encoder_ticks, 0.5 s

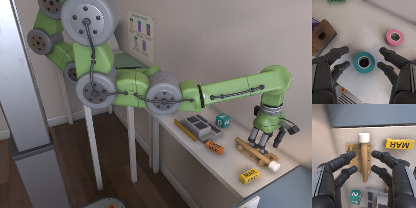R joints 27 -1 70 34 149 112 -63, 552 -416 93, 21 0 -98, -98 0 -21, 31, tips 18 -24 146, 18 23 146, -18 23 146, -18 -23 146. L joints -40 -33 67 63 111 100 -50, 480 62 49, 56 34 -76, 51 -86 0, 62, tips 18 39 147, 18 -39 147, -18 -40 147, -18 39 146. Torso joints 776. Base. Camera -67 -750 586, 44 75 -49, 87 -50 1
2361,2031,2848,2436,3739,3328,1328,31,18,-24,146,18,23,146,-18,23,146,-18,-23,146,1589,1670,2808,2764,3308,3184,1484,62,18,39,147,18,-39,147,-18,-40,147,-18,39,146,776,0,0,2048

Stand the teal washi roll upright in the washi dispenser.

2361,2031,2848,2436,3740,3328,1327,31,18,-24,146,18,24,146,-18,24,146,-18,-24,146,1597,1687,2775,2753,3324,3144,1513,58,18,36,147,18,-36,147,-18,-37,147,-18,36,146,776,0,0,2048
